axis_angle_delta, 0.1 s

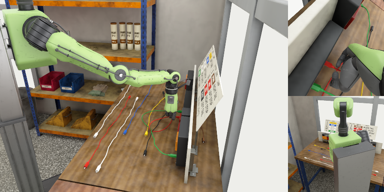R 635 -323 53, 38 29 -88, -64 -60 -48, 6, tips 18 31 106, 18 62 108, 6 43 74, -10 40 66. Base. Camera -91 -1157 697, 48 76 -44, 84 -54 0

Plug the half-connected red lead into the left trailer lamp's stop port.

position: -0.1 2.6 2.2; rotation: 0.31 0.42 0.85 7.4; thumb: 0.0 0.0 0.0; index: 0.0 0.0 0.0; middle: 0.0 0.0 0.0; ring: 0.0 0.0 -0.1
base: 0.0 0.0 0.0
